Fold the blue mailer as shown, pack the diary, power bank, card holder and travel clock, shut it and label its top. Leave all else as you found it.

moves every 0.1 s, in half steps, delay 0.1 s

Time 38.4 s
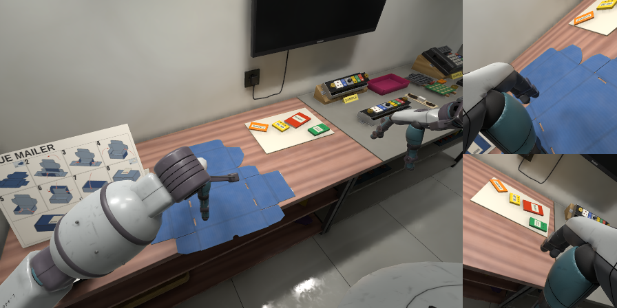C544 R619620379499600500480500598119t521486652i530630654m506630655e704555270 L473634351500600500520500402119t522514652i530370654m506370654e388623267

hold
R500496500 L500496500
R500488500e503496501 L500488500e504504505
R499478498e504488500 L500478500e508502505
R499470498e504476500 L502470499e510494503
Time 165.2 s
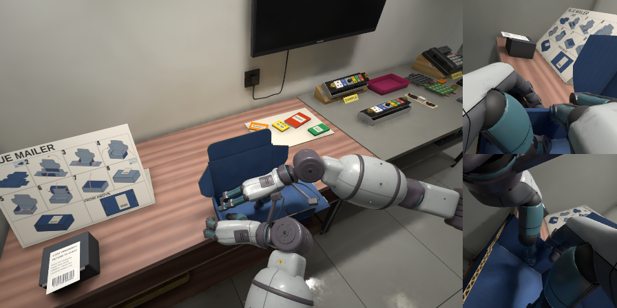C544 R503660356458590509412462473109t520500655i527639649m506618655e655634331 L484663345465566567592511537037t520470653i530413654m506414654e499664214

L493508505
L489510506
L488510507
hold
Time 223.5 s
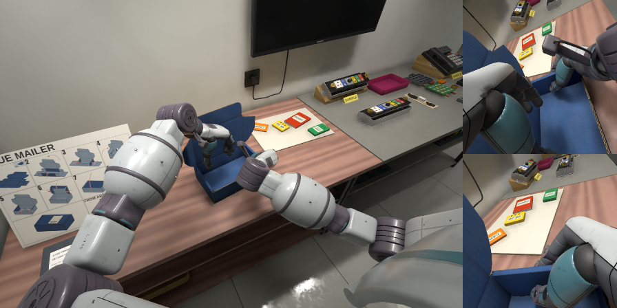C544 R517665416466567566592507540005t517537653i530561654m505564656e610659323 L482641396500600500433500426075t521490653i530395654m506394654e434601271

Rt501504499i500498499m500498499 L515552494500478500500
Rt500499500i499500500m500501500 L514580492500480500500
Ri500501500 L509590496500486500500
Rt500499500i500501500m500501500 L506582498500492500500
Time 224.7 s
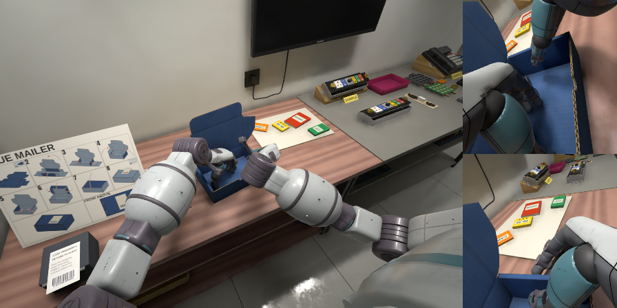C544 R518656413462570560586503551026t519528653i530575654m505576655e614659326 L485667395500600501445501417075t521490653i530395654m506395654e440612266

R526468541498432494500i500510500m500510500e627486559 Lt500499501i499498501
R532476550497428499500t501496500m500506500e643474566
R533478552498428501500t501500500e644458569 Li500497500m500498501
R525480550498426501500t500502501e637442574
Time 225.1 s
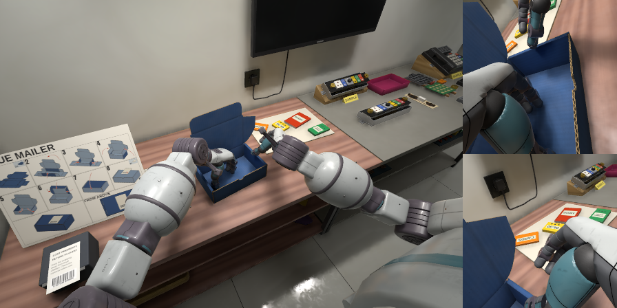C544 R523648418443573538554499584050t521519653i530590655m505590655e638656338 L485667395501600501444501417074t521490653i530396655m505395654e439612266

R519484550498426501500e626426578
R515490550498428501500t500503500e608416583
R512492549498432501500t500503500e591406583 Li500496500m500498501
R511494545498436501500t500503500 Li500496499
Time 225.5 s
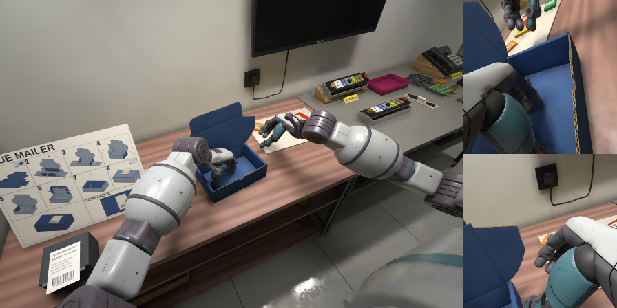C544 R526645426433574503504499600049t521521654i530591655m506591655e663641354 L485667395500600501445501417074t521490654i530396655m506395654e439612266

R509490546498440501500t500503500 Lt501500500
R506494543498442501500 Lm500497501
R502492544498444501500 Li500501500
R494494541498450501500 Li500502501
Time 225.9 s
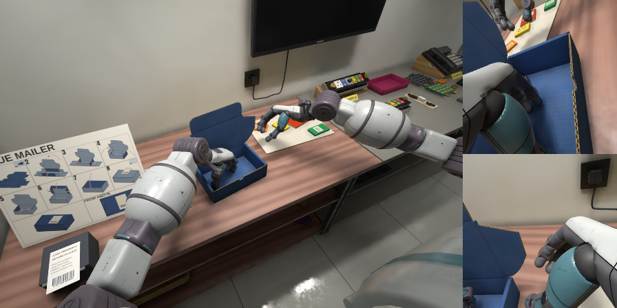C544 R528644432439575474460500591046t521524653i530591655m506591655e674622370 L485667395500600501445500417076t521490653i530392654m506395654e439612266

R474494527498470501500
R462498512 Li500502500m499496501
R472502504 Lt500498500m499495501
hold
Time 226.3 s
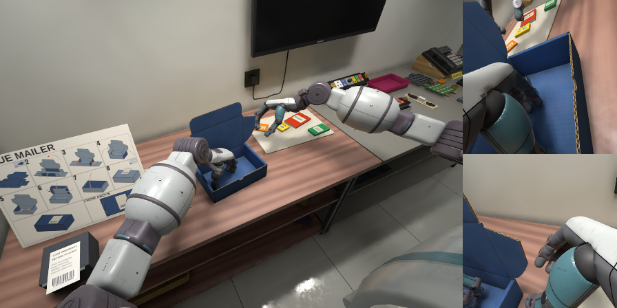C544 R524642437447575459439500579046t521525653i530591655m506591655e666616378 L485667395500600501445501417076t521490653i530393655m506395654e439612266

hold
hold
Lm499495502
R496502500 Li500502501
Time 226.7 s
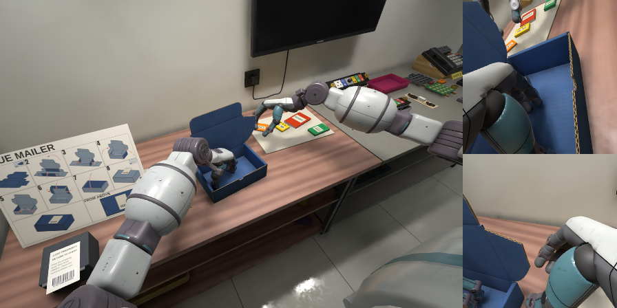C544 R523642437447575460439500580046t521525653i530591655m506591655e666616378 L485667395500600501445500417075t521490653i530394654m506395654e439612266

R482504481
R475504462500502500500
R493506453 Lm499494502
R516504453
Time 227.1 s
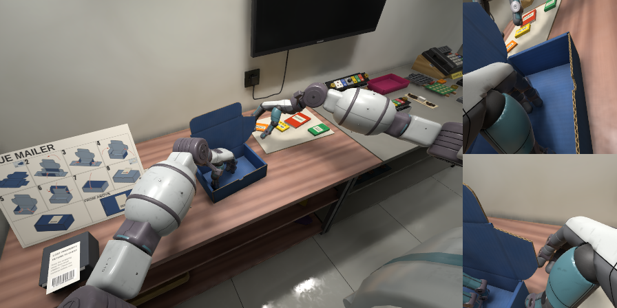C544 R520642431447575460440500580046t521525653i530591655m506591655e667618377 L485667395500600501445501417075t521490653i530394655m506395655e439612266

R519506450
R505506447 Li500502499m499494501
R488506445498498501500i500496499 Lt501498500m499493501
R472504449i500495499
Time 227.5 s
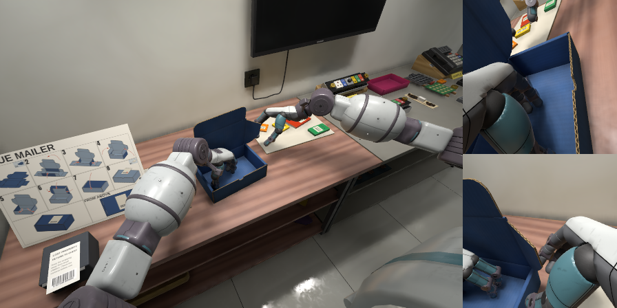C544 R524643422446575461441500581047t521525653i530594655m506591655e672619373 L485667395500600501445501417075t521490653i530395655m506395655e439612266

R456502457i500494499 Li500499500
R457502465499496498500t500498500i500497500m500502500
R492500473504492494500e497490510 Lm499493502
R531496480508486488500i501503500m500502500 Li500498500
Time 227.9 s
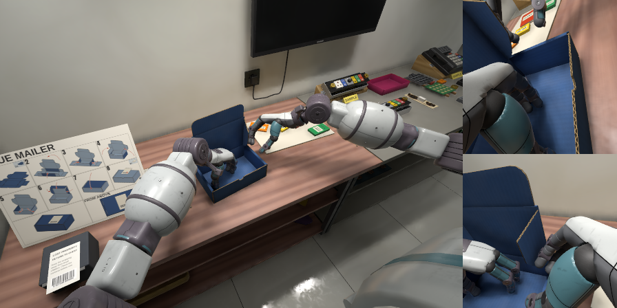C544 R517643411448575460439500580046t521524653i529589654m506592655e669621373 L485667394500600501444501417074t521489653i530396654m506394654e439612266

R552496485511482485500i501503500
R553496488511484485500t500499500i501503500m500501500 L499518498t500497500i500501500m500499501
R553500504510492488500t500496500i500507500m500504500 L501496497t500494500i500504500m500501500e494490500
R555502522508498488500t500492500i500509500m500508500 L502466495t501486500i500510500m500504500
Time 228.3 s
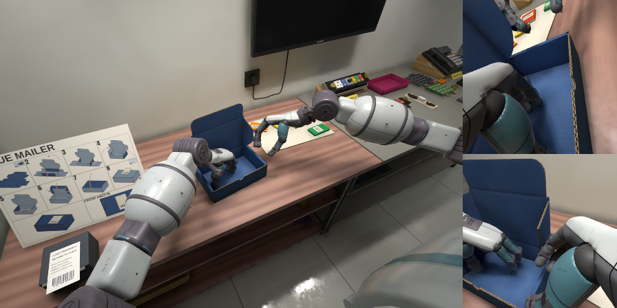C544 R527642408458582462432500573049t521523653i530592654m506593655e676616374 L485667394500600501444501417075t521489653i530394654m506394654e439612266

R569502536510500488500t500489500i500511500m500510500 L504428494t501480498i500514499m500508499
R582502546512502487500t500488500i500511500m500511500 L504406488t500503500i500498500m500502500
R561504543510502488500t500488500i500511500m500511500 L503428484499498498500m500499500
R526502522t500488500i500511500m500512500 L500470489
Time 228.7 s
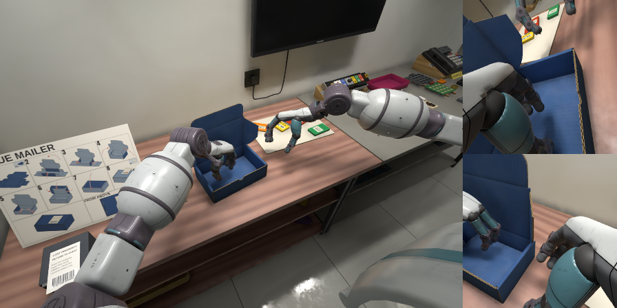C544 R541643415466589469432500573070t521513653i530604654m505603655e686610373 L486654393500600500445500417051t522474652i530406654m506400654e436606266

R500504506t500491500i500509500m500509500 Li500497500
Lt500502500
hold
hold
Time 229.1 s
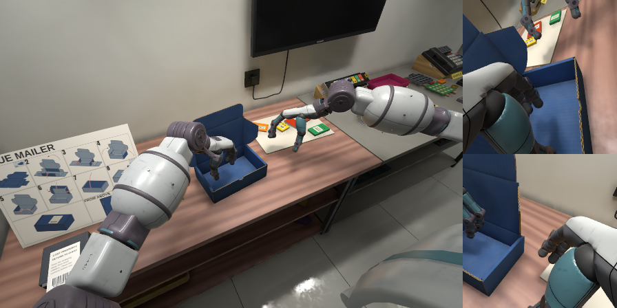C544 R544644418469590471432500574095t521500653i530616655m505615655e687608374 L485650392501600500445501416069t521487653i530397654m506397654e435605265

R517500523503500497500 L501476487501498497500
R532504550508502493500 L498456471502494495500
R538506571511502489500 L488452445502488489500
R538510584510502488500 L477462423502482482500
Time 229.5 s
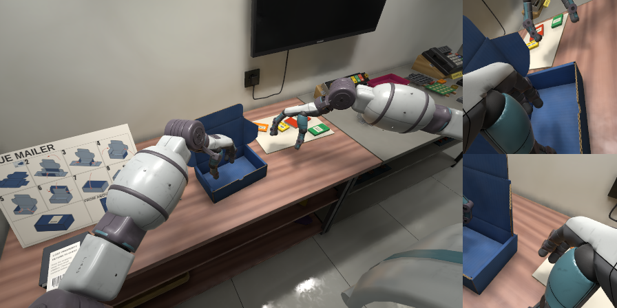C544 R548644424471592473433500574095t521500653i530616654m505616655e688607374 L486645389502600501447502415069t521487653i530397654m506397654e433603261

R537508591512502487500 L452472420502478478500
R537508591512504487500 L431480426503476475500
R537510593512504487500 L421484432501474474500
R537510593514502486500 L419484434500472472500
